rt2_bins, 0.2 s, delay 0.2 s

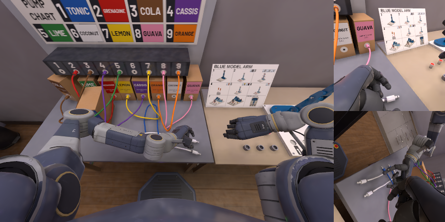R 305 -277 998, 38 11 -92, -26 97 1, 26, tips 15 18 124, 15 75 125, 6 44 74, -9 40 65, -21 38 59. L 302 -123 917, -15 -62 -77, -98 21 2, 26, tips 15 -18 124, 15 -76 125, 6 -43 74, -10 -40 66, -21 -39 60. Base. Head 0 55. Camera 104 -1 1449, 57 0 -82, 0 -100 0

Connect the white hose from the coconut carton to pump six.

0 128 127 127 129 128 132 185 128 128 128 128 128 128 128 128 128 128 128 128 128 128 128 137 128 113 126 127 126 185 128 128 128 128 128 128 128 128 128 128 128 128 128 128 128 128 128 128 128 128
